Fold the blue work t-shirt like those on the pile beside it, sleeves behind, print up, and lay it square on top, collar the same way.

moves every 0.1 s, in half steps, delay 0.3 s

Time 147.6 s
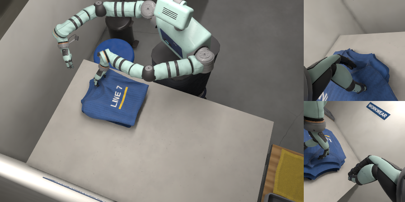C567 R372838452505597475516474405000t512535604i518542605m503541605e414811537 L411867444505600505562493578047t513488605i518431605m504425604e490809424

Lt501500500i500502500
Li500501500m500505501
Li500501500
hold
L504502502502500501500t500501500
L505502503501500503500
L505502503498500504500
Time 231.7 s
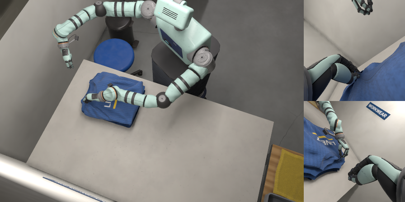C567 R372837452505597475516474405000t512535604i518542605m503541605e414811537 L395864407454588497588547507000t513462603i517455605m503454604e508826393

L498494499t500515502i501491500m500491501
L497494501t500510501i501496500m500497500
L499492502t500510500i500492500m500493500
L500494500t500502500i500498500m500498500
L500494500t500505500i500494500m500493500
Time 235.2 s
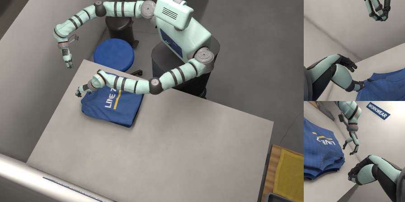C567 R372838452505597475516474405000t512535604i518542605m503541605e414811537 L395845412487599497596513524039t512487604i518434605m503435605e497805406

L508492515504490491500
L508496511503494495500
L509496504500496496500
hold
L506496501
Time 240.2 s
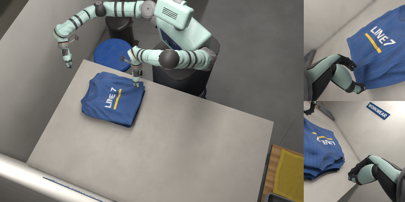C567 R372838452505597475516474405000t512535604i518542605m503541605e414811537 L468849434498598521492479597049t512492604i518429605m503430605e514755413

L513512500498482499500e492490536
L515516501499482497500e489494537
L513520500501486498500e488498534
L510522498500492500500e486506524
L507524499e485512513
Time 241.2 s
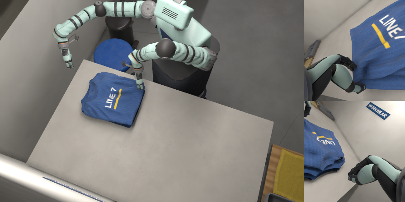C567 R372838452505597475516474405000t512535604i518542605m503541605e414811537 L471859433495598520476480595048t512491604i518430605m503431605e509754426

hold
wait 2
Lt500497500i500502500m500501500
Lt501489500i500507500m500503500
Lt500497500i500502500m500501500
Lt501489499i500507500m500505500
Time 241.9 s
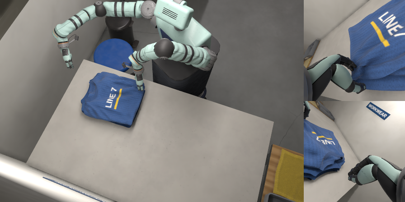C567 R372837452505597475516474405000t512535604i518542605m503541605e414811537 L471861433495598520476480595047t512491604i518431605m503431605e509755426

Lt500501500i500502500m500502500
Lt500497500i500503500
Lt500489498i499508499m500504499
Lt500499500i500502500m500505500
Lt500492498i500506499m500504499
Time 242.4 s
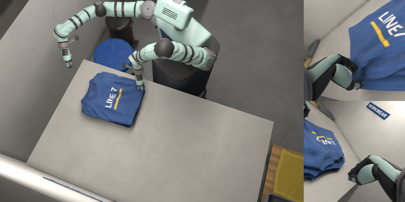C567 R372838452505597475516474405000t512535604i518542605m503541605e414811537 L471861433495598520476480595034t513483604i518437605m504435605e509755426

Lt500505501i500498501m500502501
Lt500501501i500501501m500504501
Lt500498500i500502500m500502500
Lt500500501i500502500m500502500
Lm500501500
hold
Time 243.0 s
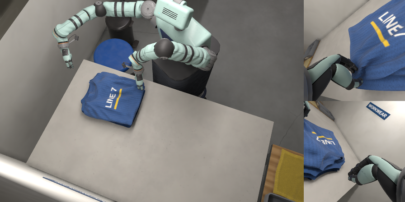C567 R372838452505597475516474405000t512535604i518542605m503541605e414811537 L471861433495598520476480595025t513479604i518441606m504440606e509755426

Lt500493498i500505499m500503499
Lt500497500i500502500m500503500
Lt500494498i500503499m500503499
Lt501488497i500507498m500504499
Lt501484495i500510497m500506498
Lt502479491i499514495m500508497
Lt503479489i499515494m500509496
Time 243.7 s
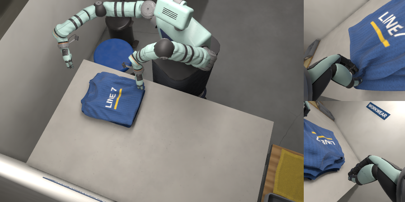C567 R372838452505597475516474405000t512535604i518542605m503541605e414811537 L471861433495598520476480595016t513473604i518446605m504444605e509755426

Lt503479489i499515494m500508497
Li500516493
Lt504478488i500517493m500506499
Lt503477487i500518492m501507498
Lt503477487i498519492
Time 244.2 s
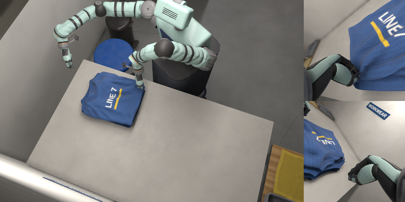C567 R372838452505597475516474405000t512535604i518542605m503541605e414811537 L471861433495598520476480595000t513463601i516452604m503452602e509755426

Lt504476486i499520491m501507497
Lm500507497
Lt505475486m500508497
Li499520490
Lt504475486m500508496
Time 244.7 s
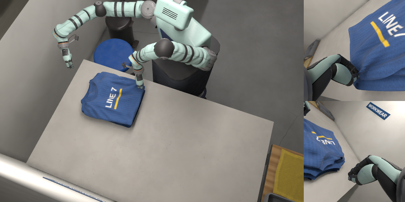C567 R372838452505597475516474405000t512535604i518542605m503541605e414811537 L471861433495598520476480595000t513463602i517452604m504453603e509755426

Li498521490
Lm500508496
Lt504474485
L504498500
L509500500m500509496
L512500499
L512498499
L513500500i498522489e500496504
L514500498500502500500e501496507
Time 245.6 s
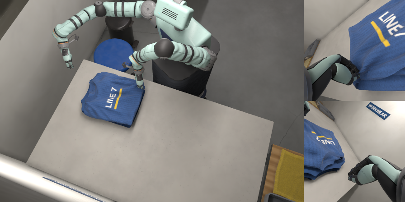C567 R372838452505597475516474405000t512535604i518542605m503541605e414811537 L472861433495598520476480595000t513463602i518452605m503454604e509755427

L514500498e500498504
L516500499t504473484e501498503
L516500499502502501500e501498503
L513500500
L513500500
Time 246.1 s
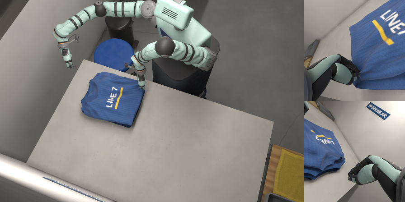C567 R372837452505597475516474405000t512535604i518542605m503541605e414811537 L475862433495598520477480595000t513463602i519453605m503454604e510753428

L514500498
L512500499
L509500500499502502500e498500508
L509500500e498500508
Le497502501
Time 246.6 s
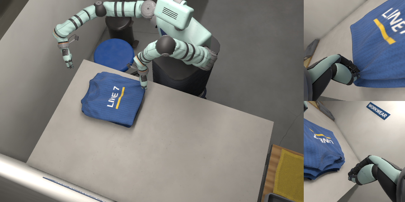C567 R372838452505597475516474405000t512535604i518542605m503541605e414811537 L478863433495598521477479595000t513463602i519453605m503454604e510752429

hold
hold
hold
hold
Lt504473485
Lt503479489i498517492m501506497
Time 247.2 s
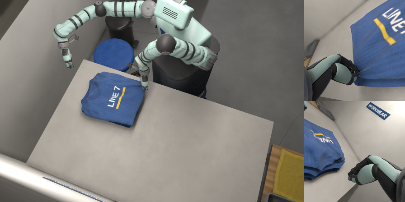C567 R372838452505597475516474405000t512535604i518542605m503541605e414811537 L479863433495598520478479595000t513463602i519453605m503454604e510751430

Lt501494497i498507497m501500499
Lt500508502i500497500m500495501
Lt501511502i502496500m500494501
Lt501512503i501495501m500495501
Lt500507501i501495500
Lt500502500m500499500
Li500497500
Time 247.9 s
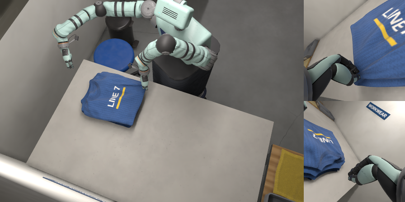C567 R372838452505597475516474405000t512535604i518542605m503541605e414811537 L479863433495598520478479595007t513470604i518450605m503449605e510751430

Lt500503500i500494500m500497500
hold
hold
Lt500502500i500499500m500498500
Lt500504500i500499500m500496500
